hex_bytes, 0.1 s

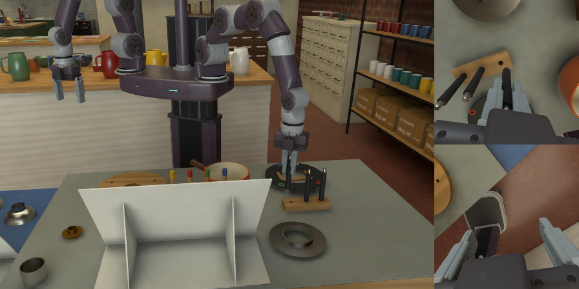R -553 354 1318, 0 100 0, -91 1 41, 94. L 222 503 1012, 0 100 -1, -91 0 41, 15. Base. Camera 645, 0 38 92, 100 1 0

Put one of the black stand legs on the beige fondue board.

8008008008008008000008368FC7748007F680DFFC800800800
